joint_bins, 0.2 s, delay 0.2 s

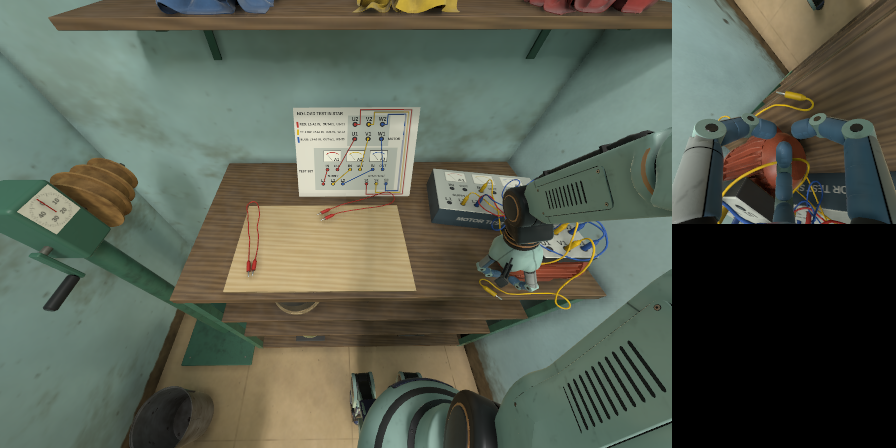R joints 24 5 130 -26 39 -22, 279 -217 995, -10 -31 -94, 93 29 -20, 19, tips 0 -17 132, 15 9 133, -15 9 132. Torso joints 279. Base. Camera 46 209 1521, 60 -1 -80, -1 -100 0

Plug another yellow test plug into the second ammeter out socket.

123 147 119 121 139 115 34 128 128 128 128 128 128 128 128 128 128 128 128 128
